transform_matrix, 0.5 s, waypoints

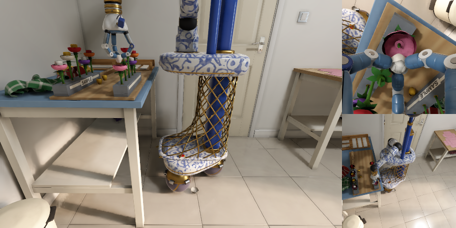R 369 424 960, 0 1 -100, 100 -1 0, 20, tips 0 -19 132, 16 8 132, -16 7 132. Base. Camera 167 1120 1015, -1 -92 -39, -100 1 1
matrix: 0.008 1.000 0.002 0.369 1.000 -0.008 0.007 0.424 0.007 0.002 -1.000 0.960; gripper: 0.020; thumb: 0.000 -0.019 0.132; index: 0.016 0.008 0.132; middle: -0.016 0.007 0.132
base: 0.000 0.000 0.000

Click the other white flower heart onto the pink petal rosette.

matrix: 0.008 1.000 0.003 0.364 1.000 -0.008 0.007 0.433 0.007 0.003 -1.000 0.953; gripper: 0.006; thumb: 0.000 -0.016 0.130; index: 0.011 0.006 0.129; middle: -0.012 0.005 0.130
